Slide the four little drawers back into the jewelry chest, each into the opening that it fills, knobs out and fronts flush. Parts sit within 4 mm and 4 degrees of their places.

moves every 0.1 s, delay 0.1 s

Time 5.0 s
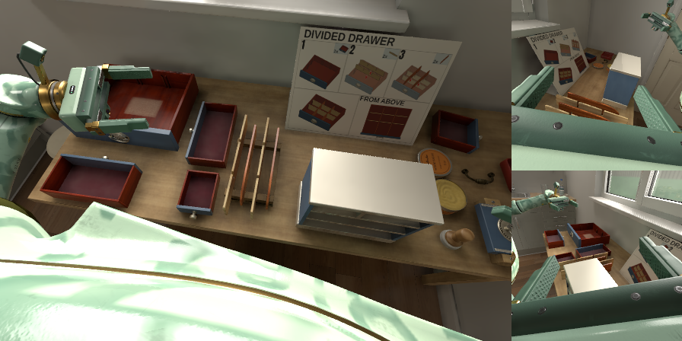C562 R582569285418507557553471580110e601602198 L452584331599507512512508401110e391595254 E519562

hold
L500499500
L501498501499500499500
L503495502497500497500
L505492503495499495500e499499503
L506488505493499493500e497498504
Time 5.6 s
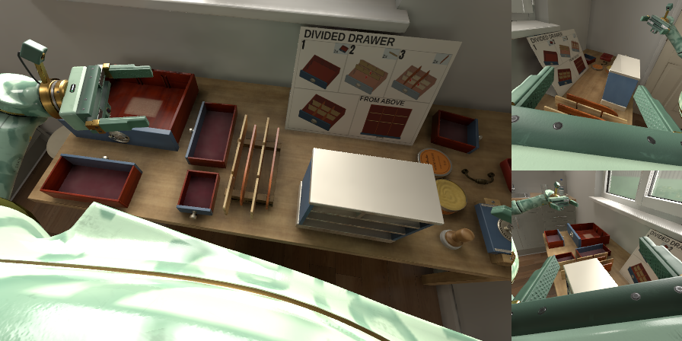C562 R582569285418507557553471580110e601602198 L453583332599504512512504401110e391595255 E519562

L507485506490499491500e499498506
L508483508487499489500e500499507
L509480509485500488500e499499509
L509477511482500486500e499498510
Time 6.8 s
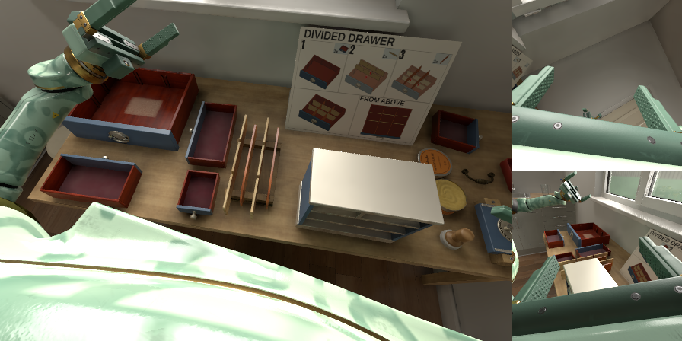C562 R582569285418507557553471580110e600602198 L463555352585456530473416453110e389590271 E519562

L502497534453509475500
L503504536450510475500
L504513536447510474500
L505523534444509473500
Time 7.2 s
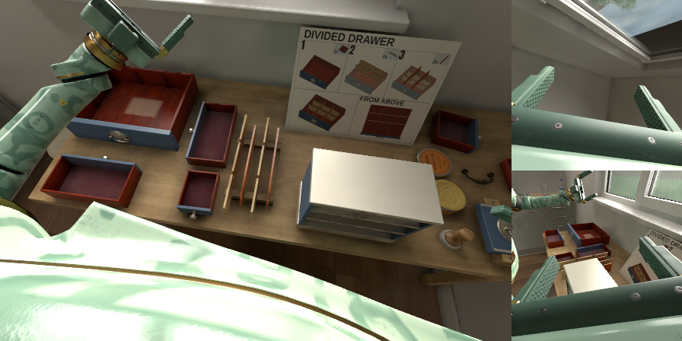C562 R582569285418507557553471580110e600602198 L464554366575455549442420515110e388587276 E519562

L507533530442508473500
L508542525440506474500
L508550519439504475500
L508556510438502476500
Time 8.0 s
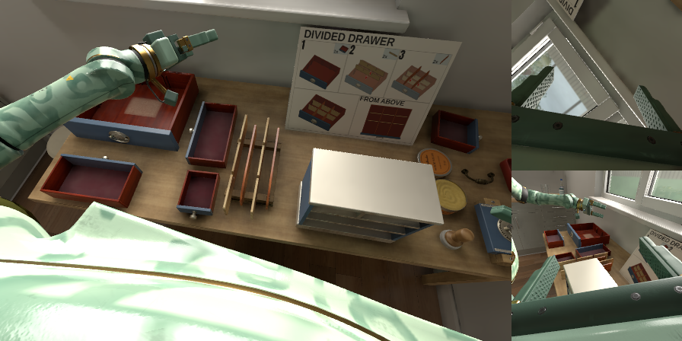C562 R582569285418507557553471580110e600602198 L470595380567526569437569536110e386577287 E519562

L489552468455496509500e498482514
L484543462459498512500e499482513
L479533456461499513500e499482512
L476524452463500514500e499483511
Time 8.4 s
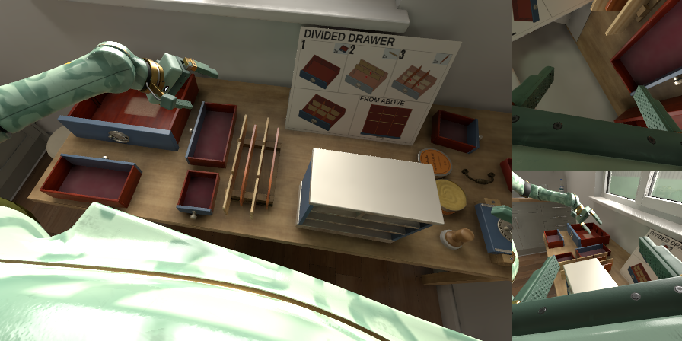C562 R582569285418507557553471580110e600602198 L466619366558572538430568478110e384569293 E519562

L473515451465501514500e499484509
L471506452467502513500e499485507
L469500455471505513500e499486506
L465497461477511512500e498487504
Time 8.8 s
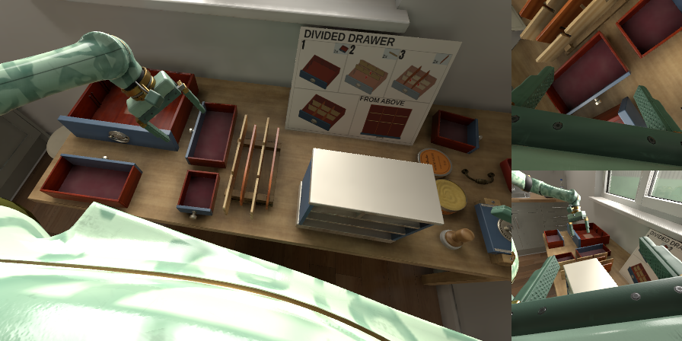C562 R582569285418507557553471580110e600602198 L452626342538592488418527449110e383560297 E519562

L461495466481517511500e498488503
L459492470484520509500e498489502
L460490474487521506500e497490500
L463490479488520504500e497492499
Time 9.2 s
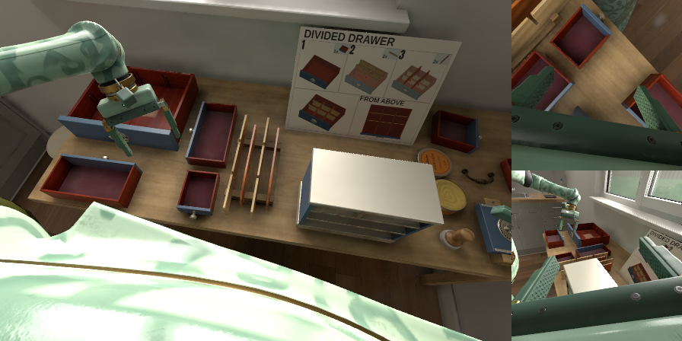C562 R582569285418507557553471580110e600602198 L437624329520589459407504464110e382556297 E519562

L466489482488519502500e498493500
L469489485489517501500e499493501
L472489487491515500500
L476490490492513499500
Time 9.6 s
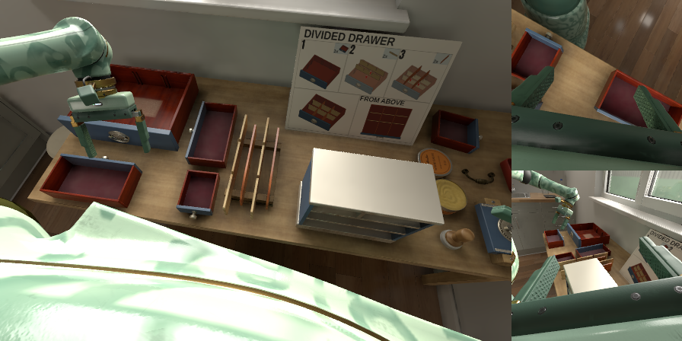C562 R582569285418507557553471580110e600602198 L422619320503581442400497491110e380551296 E519562

L479492492493511499500
L483493494494509499500
L487494495495507499500
L490495496496506499500
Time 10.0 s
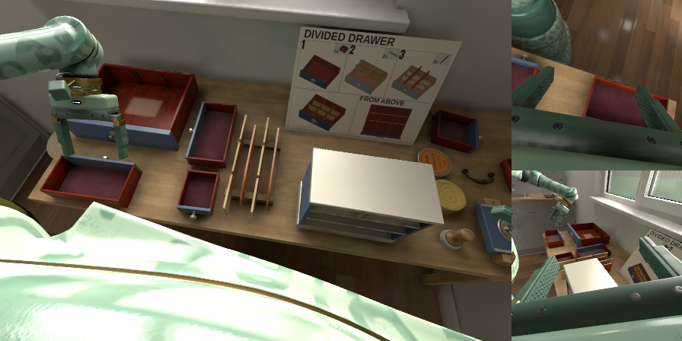C562 R582569285418507557553471580110e600602198 L411615316493574433400499509110e379549295 E519562

L493497497498504500500
L496499499499502500500
hold
hold
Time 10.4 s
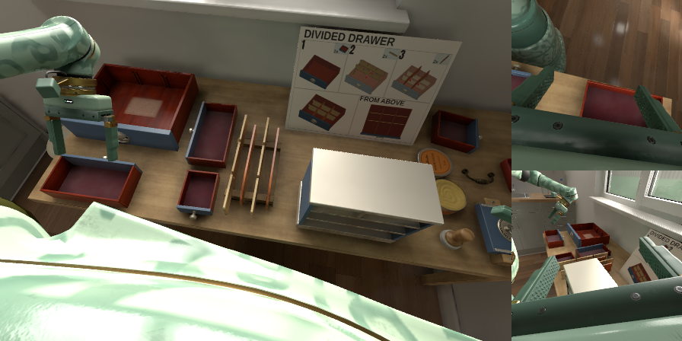C562 R582569285418507557553471580110e600602198 L409614316490572431401500514110e379549295 E519562

L501510506503502500460
L502522513506503500460
L502529517507503500460
L502533520507502500462
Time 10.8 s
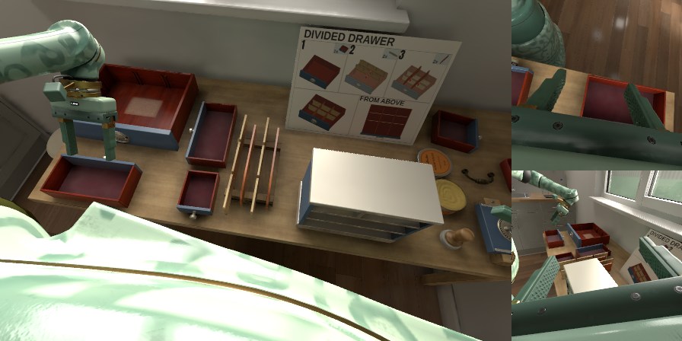C562 R582569285418507557553471580110e600602198 L409620320488575435401499517070e382553297 E519562

L503534520506500499500
L504533519504498499500
L503529516502497499500
L503522513501497499500
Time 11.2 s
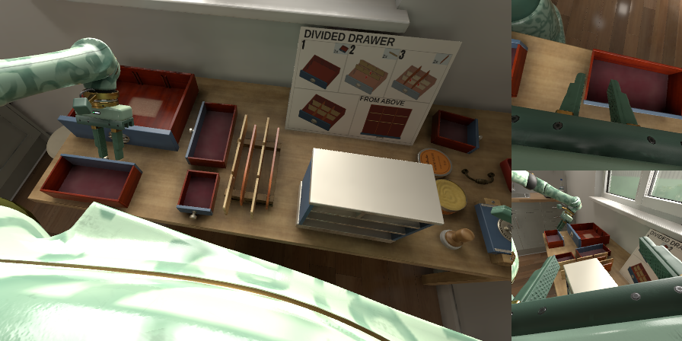C562 R582569285418507557553471580110e601602198 L411633327489579440401499517032e387560301 E519562

L502512507
hold
R500499499
hold
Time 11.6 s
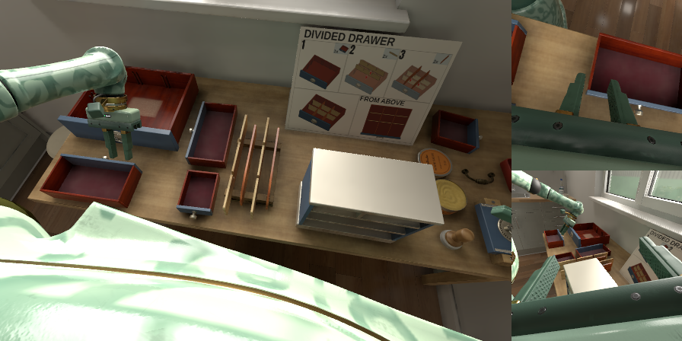C562 R582569285418507557553471580110e600602198 L411639331491580440401500514032e390565303 E519562

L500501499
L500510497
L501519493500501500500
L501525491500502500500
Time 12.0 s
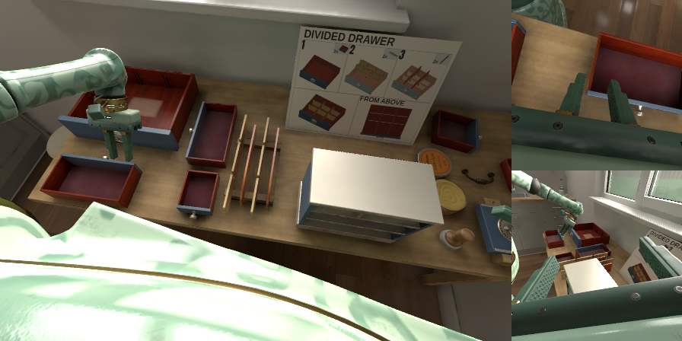C562 R582569285418507557553471580110e601602198 L411641330492580440401500514032e391565303 E519562

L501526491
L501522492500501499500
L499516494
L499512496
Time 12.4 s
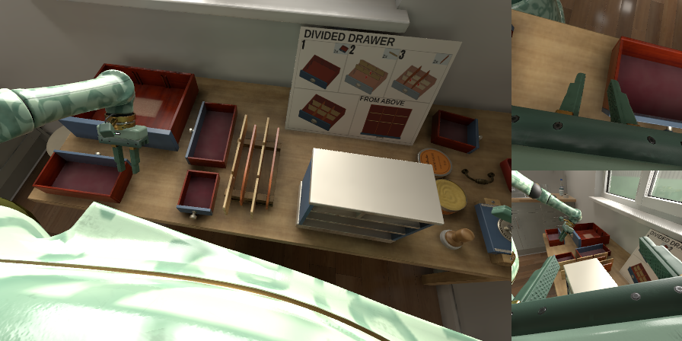C562 R582568285418507557553471580110e601601198 L412652326491579440401501516032e393571302 E519562

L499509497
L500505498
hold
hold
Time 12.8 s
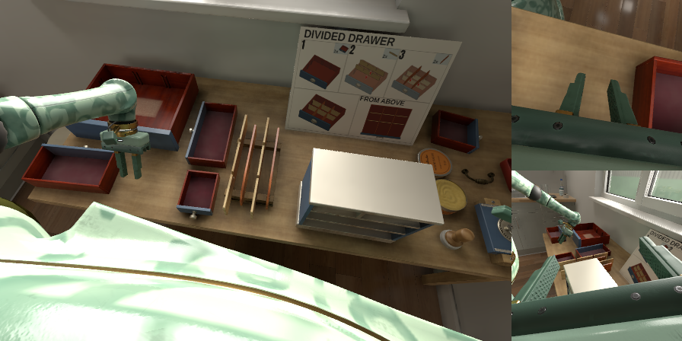C562 R582568285418507557553471580110e601601198 L412656325491580440401501516032e394573301 E519562

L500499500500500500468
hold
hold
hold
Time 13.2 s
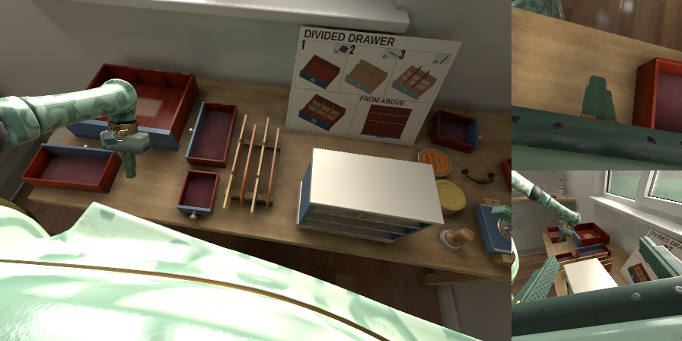C562 R582569285418507557553471580110e601601198 L412656325491580440401501516000e394573301 E519562

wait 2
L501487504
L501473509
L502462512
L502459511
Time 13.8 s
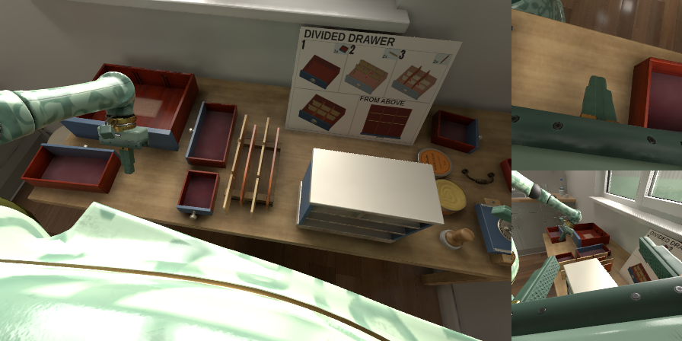C562 R582568285418507557553471580110e601601198 L412650327491580440401501516000e392570302 E519562

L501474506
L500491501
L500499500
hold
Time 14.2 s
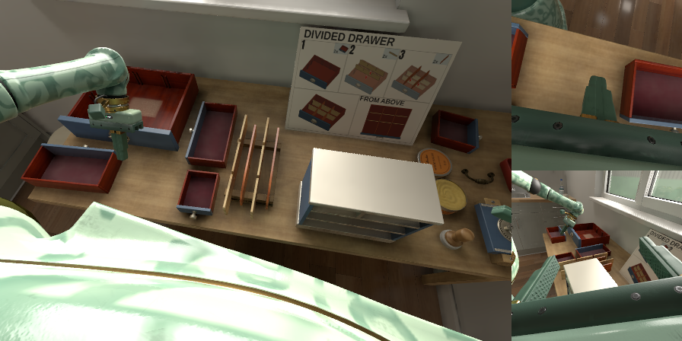C562 R582569285418507557553471580110e601602198 L412639330491580440401501516000e390564303 E519562

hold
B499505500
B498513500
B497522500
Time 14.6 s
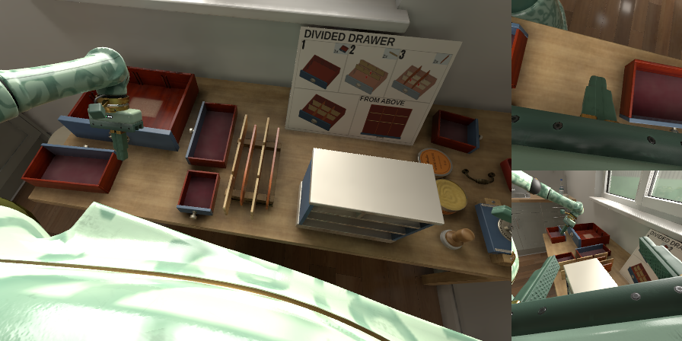C562 R582569285418507557553471580110e600601198 L412639330491580440401501516000e390565303 E519562

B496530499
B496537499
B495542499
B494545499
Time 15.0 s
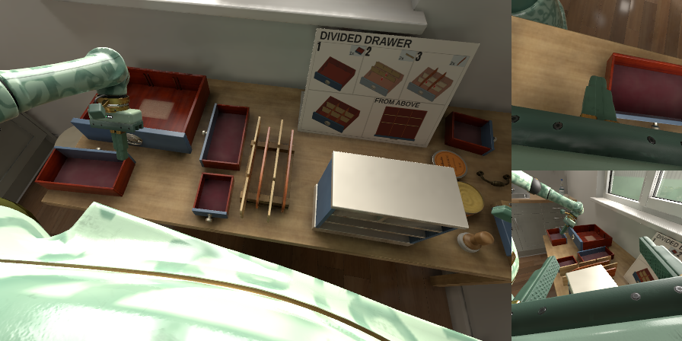C562 R582569285418507557553471580110e598602199 L412639330491580440401501516000e388565304 E519562

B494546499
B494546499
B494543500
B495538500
